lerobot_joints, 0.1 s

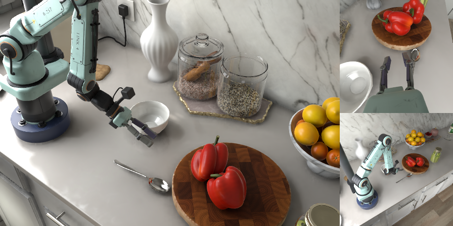R joints -19 47 -19 145 -38 -64 135, 367 80 95, 80 22 -56, 41 -88 23, 31. Camera 807 -433 771, -44 61 -66, 81 59 1
{"j1.pos": -18.9, "j2.pos": 46.8, "j3.pos": -19.0, "j4.pos": 145.3, "j5.pos": -37.7, "j6.pos": -63.7, "j7.pos": 135.2, "grip.pos": 34}

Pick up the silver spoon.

{"j1.pos": -13.8, "j2.pos": 52.6, "j3.pos": -13.7, "j4.pos": 145.5, "j5.pos": -40.4, "j6.pos": -73.1, "j7.pos": 133.5, "grip.pos": 34}
